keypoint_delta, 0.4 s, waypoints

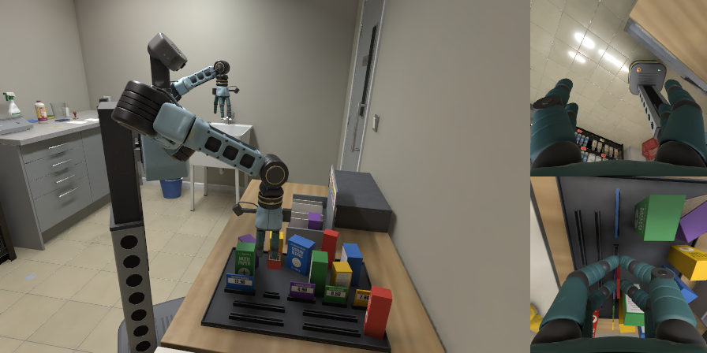R 25 437 640, 0 100 0, 8 0 100, 0, tips 19 -6 131, 19 7 131, -19 8 131, -19 -9 131. L -213 210 1522, 0 100 0, 43 0 -91, 112, tips 19 66 131, 19 -66 131, -19 -66 131, -19 66 131. Base. Camera 1431, 1 34 94, 100 -4 0

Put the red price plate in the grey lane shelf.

R530467592511501504485501497t500502500i500496499m500495498r500504498 L500500500500500500500500500 B500500500
